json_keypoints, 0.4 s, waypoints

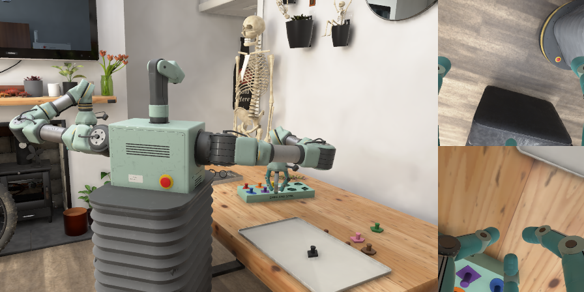R 457 -360 106, 1 0 -100, -53 85 -1, 32, tips 0 -24 146, 21 12 147, -21 12 147. L 277 458 287, 0 0 -100, 0 -100 0, 142, tips 0 82 147, 71 -41 147, -71 -41 147. Base. Camera -1037 -480 609, 95 25 -21, 25 -97 2
{"right": {"points": [456.0, -359.6, 226.1, 470.9, -382.0, 106.3, 443.6, -337.9, 105.9], "thumb": [0.0, -23.9, 146.5], "index": [20.5, 11.8, 146.8], "middle": [-21.0, 11.8, 147.0]}, "left": {"points": [277.1, 457.9, 406.7, 276.9, 376.9, 286.7, 276.8, 539.0, 286.7], "thumb": [0.0, 82.0, 146.6], "index": [71.1, -41.0, 146.5], "middle": [-71.1, -41.0, 146.5]}, "base": [0.0, 0.0, 0.000]}

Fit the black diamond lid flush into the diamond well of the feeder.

{"right": {"points": [308.4, -428.5, 225.8, 322.5, -450.9, 105.8, 294.9, -406.4, 105.7], "thumb": [0.0, -24.0, 146.1], "index": [20.3, 11.7, 146.0], "middle": [-21.0, 12.1, 146.5]}, "left": {"points": [277.0, 457.8, 406.7, 276.8, 376.9, 286.6, 276.8, 539.0, 286.7]}, "base": [-0.1, 0.0, 0.000]}
